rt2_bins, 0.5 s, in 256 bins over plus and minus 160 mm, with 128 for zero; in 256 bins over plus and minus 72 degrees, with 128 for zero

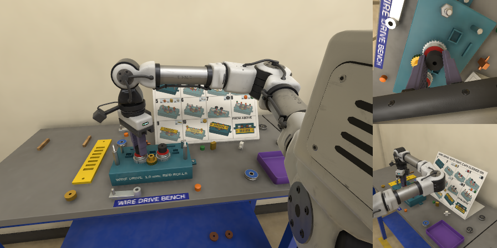R 603 277 89, 0 0 -100, 80 60 0, 26. Base. Camera 143 184 412, 88 -9 -47, -11 -99 -1

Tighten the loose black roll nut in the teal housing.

0 129 128 128 129 128 26 255 128 128 128
